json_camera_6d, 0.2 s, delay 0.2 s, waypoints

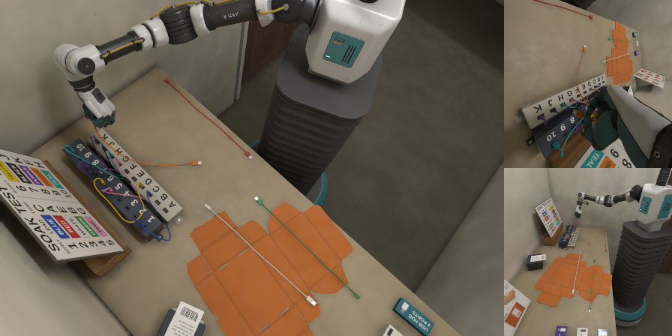R -488 -139 1125, -47 61 63, 87 44 22, 0, tips 18 38 106, 20 52 108, 7 45 66, -10 42 58, -21 41 53. Base. Camera 2041, 11 -40 -91
{"arm": {"position": [-0.488, -0.139, 1.125], "rotation": [0.140, -0.656, 0.741, 0.871, 0.438, 0.223], "gripper": 0.000, "thumb": [0.018, 0.038, 0.106], "index": [0.020, 0.052, 0.108], "middle": [0.007, 0.045, 0.066], "ring": [-0.010, 0.042, 0.058], "little": [-0.021, 0.041, 0.053]}, "base": [0.000, 0.000, 0.000]}

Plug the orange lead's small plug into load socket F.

{"arm": {"position": [-0.446, -0.075, 1.103], "rotation": [0.060, -0.673, 0.737, 0.897, 0.361, 0.256], "gripper": 0.000, "thumb": [0.018, 0.041, 0.105], "index": [0.020, 0.049, 0.106], "middle": [0.007, 0.045, 0.065], "ring": [-0.010, 0.042, 0.058], "little": [-0.021, 0.041, 0.053]}, "base": [0.002, -0.020, -0.076]}
